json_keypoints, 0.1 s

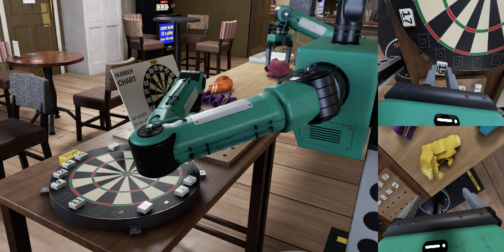R 393 -480 255, -1 0 -100, -48 -88 0, 110. L 452 200 78, -1 0 -100, 97 -25 -1, 25. Base. Camera -65 1085 545, 47 -80 -37, -86 -52 2
{"right": {"points": [393.4, -480.3, 375.4, 423.9, -422.8, 255.4, 361.6, -536.9, 255.4]}, "left": {"points": [453.6, 199.7, 198.3, 473.9, 194.0, 78.0, 430.4, 205.2, 78.5]}, "base": [0.0, 0.0, 0.000]}

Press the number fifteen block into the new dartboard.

{"right": {"points": [393.6, -480.0, 375.4, 424.0, -422.7, 255.3, 361.7, -536.8, 255.4]}, "left": {"points": [452.4, 221.5, 189.6, 461.8, 221.4, 69.6, 441.8, 222.3, 69.7]}, "base": [0.1, 0.1, 0.000]}
